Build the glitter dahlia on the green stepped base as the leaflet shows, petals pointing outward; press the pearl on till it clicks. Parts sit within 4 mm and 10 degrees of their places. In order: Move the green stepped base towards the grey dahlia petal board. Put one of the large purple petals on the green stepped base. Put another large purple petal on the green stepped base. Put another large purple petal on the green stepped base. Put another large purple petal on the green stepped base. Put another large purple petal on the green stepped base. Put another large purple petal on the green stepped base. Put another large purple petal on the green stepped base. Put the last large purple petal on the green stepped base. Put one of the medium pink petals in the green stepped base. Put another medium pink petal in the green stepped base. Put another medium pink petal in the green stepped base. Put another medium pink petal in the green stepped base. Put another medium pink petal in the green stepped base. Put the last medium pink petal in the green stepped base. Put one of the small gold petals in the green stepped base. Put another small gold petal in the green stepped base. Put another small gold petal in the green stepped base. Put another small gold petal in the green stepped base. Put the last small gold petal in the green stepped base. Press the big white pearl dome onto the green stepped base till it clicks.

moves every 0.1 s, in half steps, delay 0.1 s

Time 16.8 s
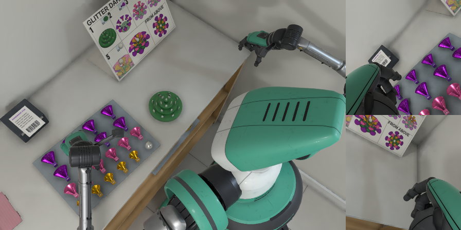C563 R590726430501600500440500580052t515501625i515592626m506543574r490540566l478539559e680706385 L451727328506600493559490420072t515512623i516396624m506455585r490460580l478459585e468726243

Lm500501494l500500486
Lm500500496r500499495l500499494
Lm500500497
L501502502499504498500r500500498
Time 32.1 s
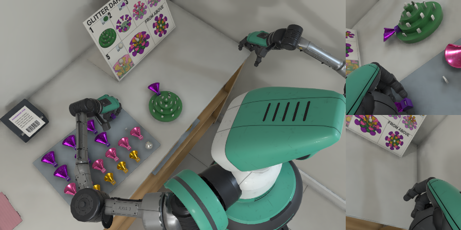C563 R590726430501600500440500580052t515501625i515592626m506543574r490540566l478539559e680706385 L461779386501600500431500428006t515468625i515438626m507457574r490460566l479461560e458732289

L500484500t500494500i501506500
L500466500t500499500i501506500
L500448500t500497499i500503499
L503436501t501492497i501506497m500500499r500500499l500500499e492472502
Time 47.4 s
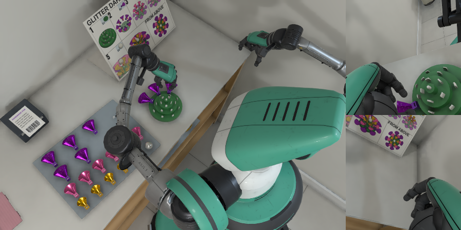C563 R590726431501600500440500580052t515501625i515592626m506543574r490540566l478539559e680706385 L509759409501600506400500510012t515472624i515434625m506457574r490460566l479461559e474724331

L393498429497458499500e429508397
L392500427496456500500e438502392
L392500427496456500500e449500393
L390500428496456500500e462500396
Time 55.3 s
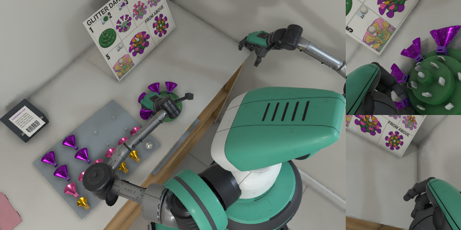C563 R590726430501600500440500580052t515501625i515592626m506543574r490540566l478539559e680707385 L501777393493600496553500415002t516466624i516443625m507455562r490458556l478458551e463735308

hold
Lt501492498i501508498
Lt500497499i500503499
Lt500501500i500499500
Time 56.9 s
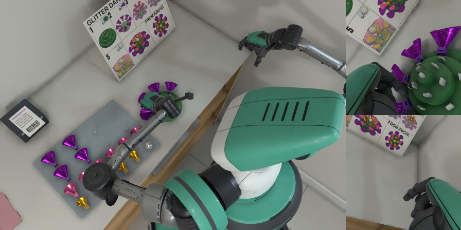C563 R590726431501600500440500580052t515501625i515592626m506543574r490540566l478539559e680706385 L502774393493600496553500415010t515471624i515434625m506457573r490460565l479461559e463733308

L496438495499504498500t499503501i499497501m500500502r500500502l500501501
L487440486499508498500t499503501i499497501m500500502r500500502
L464452466502522499500t499508502i499494502m500500502r500500502l500500502
L440466444501536497500m500500501r500500501
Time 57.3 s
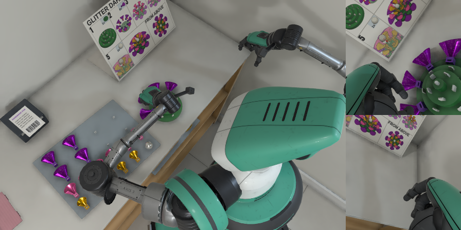C563 R590726431501600500440500580052t515501625i515592626m506543574r490540566l478539559e680706385 L500762392494600496549500413007t515468623i516436624m506457573r490460565l479461559e460728303

L416482421500550496500
L402494405500560496500
L396500399500564496500
L396500401500564496500
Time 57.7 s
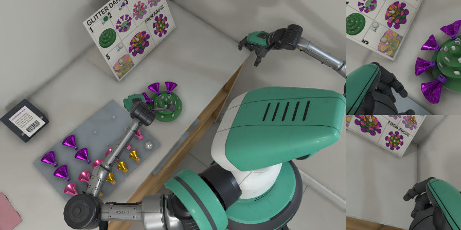C563 R590726430501600500440500580052t515501625i515592626m506543574r490540566l478539559e680706385 L482759375495600499514499401012t515472624i516434625m506457574r490460566l479461559e457720269

L397500405500562496500
L396500408500562496500
L395500406498562496500
L395500404498564496500
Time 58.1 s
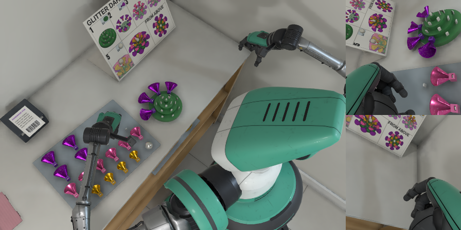C563 R590726430501600500440500580052t515501625i515592626m506543574r490540566l478539559e680706385 L462759356497600500470500405012t515472624i516434625m506457574r490460566l479461559e463711249

L404506410497560495500
L417514424497552495500
L444526447498536496500
L470536470497520499500
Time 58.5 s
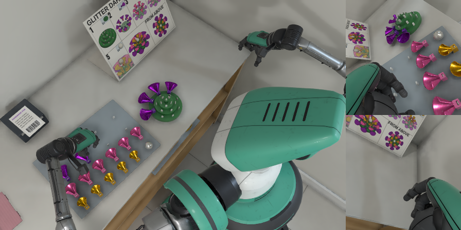C563 R590726430501600500440500580052t515501625i515592626m506543574r490540566l478539559e680706385 L443760339500600501435501424012t515472624i516434625m506457574r490460566l479461559e463711249

L489542485
L496542495497504499500
L499534498
L500526500
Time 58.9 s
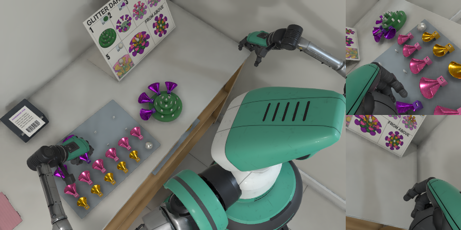C563 R590726430501600500440500580052t515501625i515592626m506543574r490540566l478539559e680706385 L441769337501600500431501428012t515472624i516434625m506457574r490460566l479461559e462713250

L500514500
hold
hold
L504508503
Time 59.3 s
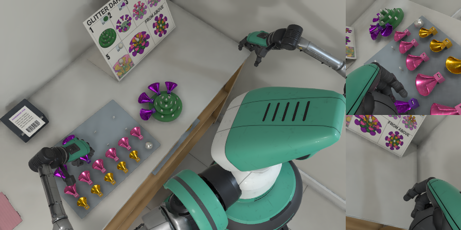C563 R590726430501600500440500580052t515501625i515592626m506543574r490540566l478539559e680706385 L441771337501600500431501428012t515472624i516434625m506457574r490460566l479461559e462713250

L507518506501498502500
L507526506
L504528505
L504526503
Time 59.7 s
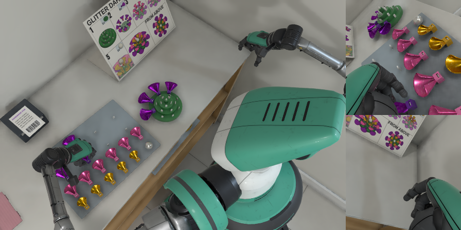C563 R590726430501600500440500580052t515501625i515592626m506543574r490540566l478539559e680706385 L442776338500600500431500427012t515472624i516434625m506457574r490460566l479461559e462714251

L501518502
L500510500
hold
hold
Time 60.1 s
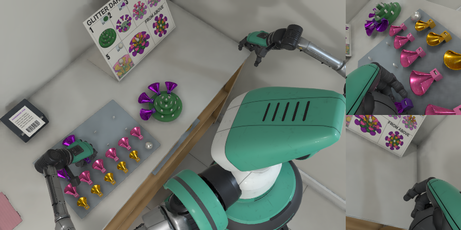C563 R590726430501600500440500580052t515501625i515592626m506543574r490540566l478539559e680706385 L442779338500600500431500427012t515472624i516434625m506457574r490460566l479461559e462715251

hold
hold
Lt500497500i500503500
Lt500495500i500505500
Lt500495500i500505500
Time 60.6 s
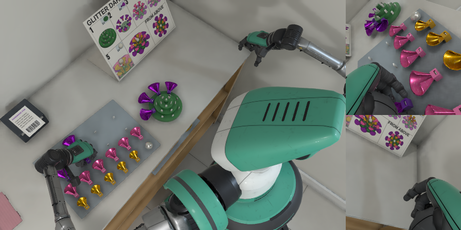C563 R590726430501600500440500580052t515501625i515592626m506543574r490540566l478539559e680706385 L442779338500600500431500427008t515470624i516436626m506457574r490460566l479461559e462715251

Lt500496500i500506500
Lt500496500i500505500
Lt500501500i501506500
Lt500497499i500504499
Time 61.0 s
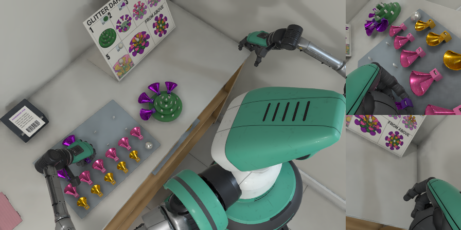C563 R590726430501600500440500580052t515501625i515592626m506543574r490540566l478539559e680706385 L442778338500600500431500427003t515467625i516441626m506457574r490460566l479461559e462715251

Lt501493498i501507497m500500499r500500498l500500499
L499500498t501487496i502510495m500500497r500500497l501500497
Li502511496r500500497
L500496500m500500497r500500497l501499497
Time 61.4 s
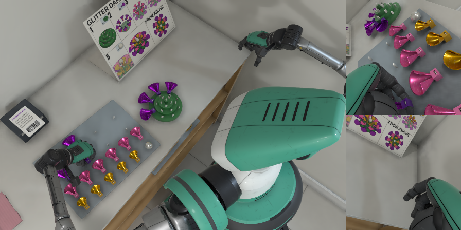C563 R590726431501600500440500580052t515501625i515592626m506543574r490540566l478539559e680706385 L442779338500600500431500427001t515466624i516442625m506457571r490460563l479461557e462715251

L500486500m500500497r500500497
L500474500m500500497r500500497l500500498
L502456499m500500497r500500497l500500498
L503440501
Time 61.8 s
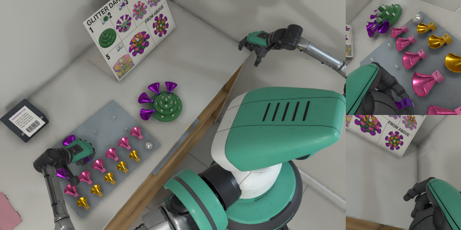C563 R590726431501600500440500580052t515501625i515592626m506543574r490540566l478539559e680706385 L442774338500600500431500427001t515466624i516442625m507456568r490460560l479460554e462714250

L507432506500504500500m500500497r500499497l500499498
L515434513500510500500
L537448531500522500500t502489497m500500497l500499498e486500527
L560464551500536500500e478510548
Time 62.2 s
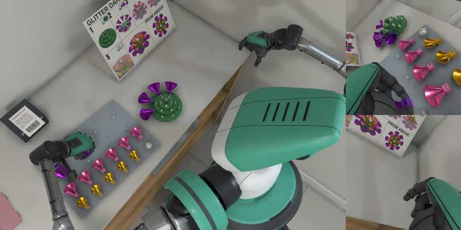C563 R590726430501600500440500580052t515501625i515592626m506543574r490540566l478539559e680706385 L446761341500600501426500433002t515466624i516442625m507456565r490459557l478459552e461713252

L583480571501552502500m500499498r500499499l500499499e473526573
L599496583501562502500
L607500591500566500500
L610500592502566499500r499498499
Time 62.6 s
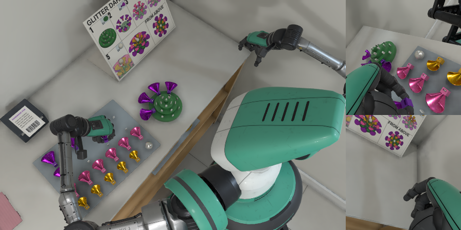C563 R590726430501600500440500580052t515501625i515592626m506543574r490540566l478539559e680707385 L465759357499600501405500468002t515466624i516442625m507455563r490459556l478458551e456719271

L610500592503568501500
L609500590503568501500e511518643
L609500590502568499500e526508647
L610500592504566498500e542504648
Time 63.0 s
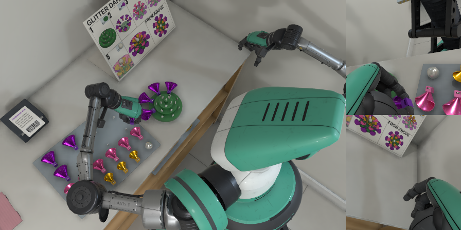C563 R590726431501600500440500580052t515501625i515592626m506543574r490540566l478539559e680706385 L487759375500600503401500517002t515466624i516442625m507455563r490457556l478458551e458724301

L610502592504566498500e560500649
L610500592504568498500e576488646
L609500590504568498500e591464640
L607502586503564501500e606444629
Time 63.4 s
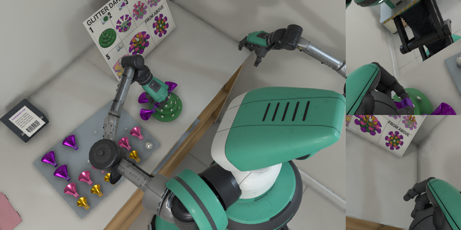C563 R590726431501600500440500580052t515501625i515592626m506543574r490540566l478539559e680706385 L510759394504600504421501561002t515466624i516442625m507455563r490457556l478458551e473721331

L594506577503556501500e612442606
L576516561504546498500e608458584
L546528540504530498500e577478550
L524538522503516501500e547500524
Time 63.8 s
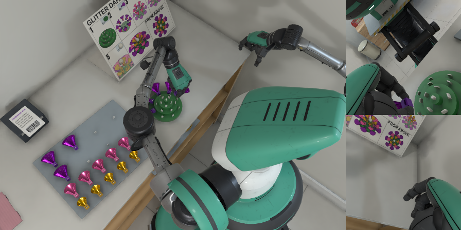C563 R590726431501600500440500580052t515501625i515592626m506543574r490540566l478539559e680706385 L526762407506600503445501584002t515466624i516442625m507455563r490457556l478458551e495712349

L506544508503506501500e520514508
L501544502e507518501
L497536499
L500524500
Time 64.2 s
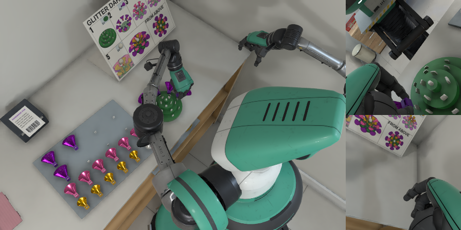C563 R590726430501600500440500580052t515501625i515592626m506543574r490540566l478539559e680706385 L527771408506600504448500585002t515466624i516442625m507455563r490457556l478458551e498715350

L500512500
hold
hold
hold
hold
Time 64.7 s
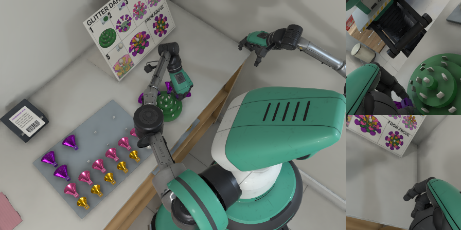C563 R590726431501600500440500580052t515501625i515592626m506543574r490540566l478539559e680706385 L527773408506600504447500585002t515466624i516442625m507455563r490457556l478458551e498716350

L501498502498500501500
L503498501496498502500
L503500501
hold
L500504500
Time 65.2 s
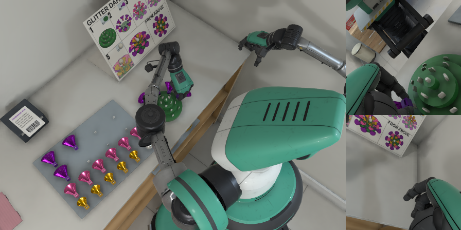C563 R590726431501600500440500580052t515501625i515592626m506543574r490540566l478539559e680706385 L527773409505600502447501585002t515466624i516442625m507455563r490457556l478458551e499716351

L500508500
L500514500498500501500
L500514500
L500516500
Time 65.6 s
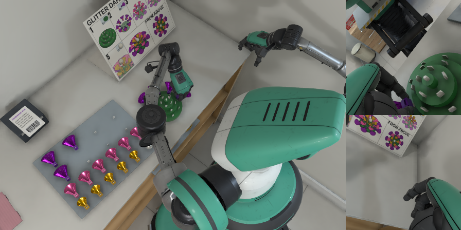C563 R590726431501600500440500580052t515501625i515592626m506543574r490540566l478539559e680706385 L527775409505600501447501585002t515466624i516442625m507455563r490457556l478458551e501717351

L502514499
L502510499
hold
hold
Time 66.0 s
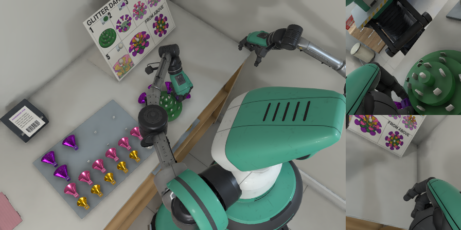C563 R590726430501600500440500580052t515501625i515592626m506543574r490540566l478539559e680706385 L527777409504600501447501585002t515466624i516442625m507455563r490457556l478458551e501718351

hold
Lt501494498i501505498
Lt499500500i500501500
Lt500501500i500499500
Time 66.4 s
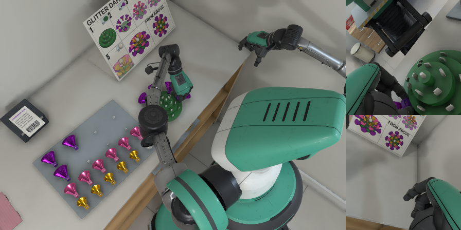C563 R590726430501600500440500580052t515501625i515592626m506543574r490540566l478539559e680706385 L527777409504600501447501585003t516467624i516442625m507455563r490457556l478458551e501718351

Lt500502500i500498500
Lt500502500i499497500
Lt500503500i499496500
Lt500506500i499492500m500500503r500502504l500501503
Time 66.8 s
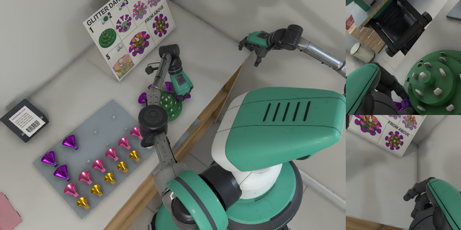C563 R590726430501600500440500580052t515501625i515592626m506543574r490540566l478539559e680706385 L527777409504600501447501585005t515468624i516441625m507455563r490457556l478458551e501718351

Lt500507500i499491500m500501504
Lt500507501i499492501m500501508r500502507l501502506
Lt499506501i499494501l500501503
L497496499t500500501i500498500m499500506r500501506l501501505
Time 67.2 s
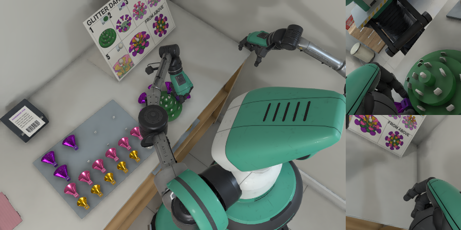C563 R590726430501600500440500580052t515501625i515592626m506543574r490540566l478539559e680706385 L527777409504600501447501585012t515473624i515434625m507457569r490460562l478460556e501718351

L497486499t500493499i500504499m499500502r500500502l501500502
L500468500t501488498i502511498m500500498r500499498l501500499
L502450499t501489497i502511498r500500497
L498442496500498500500t499505501i499497501m500500503r500500502l500500502
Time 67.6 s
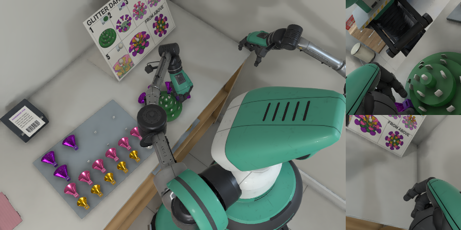C563 R590726431501600500440500580052t515501625i515592626m506543574r490540566l478539559e680706385 L527773409504600501447501585002t516465623i516439624m506457571r490459563l479460557e500716351

L491438495500496500500m500500502r500500502l500501502e479468492
L473446486500486500500t499508502m500500502r500500502l500500502e455472479
L450458470500474500500m500500501r500500501l500500501e423482459
L422476453500460500500e395494433
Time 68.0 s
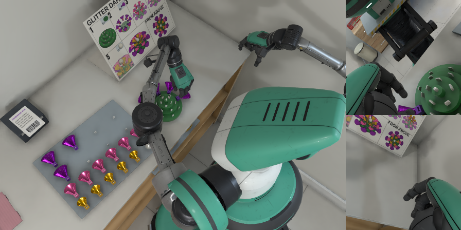C563 R590726431501600500440500580052t515501625i515592626m506543574r490540566l478539559e680706385 L524761407504600502441501581011t515472624i515434625m506457573r490460565l478461559e490711347

L403490440499450498500e385502411
L390498433497444499500e390506395
L388500432497440499500e404506386
L386500432498440501500e420504379
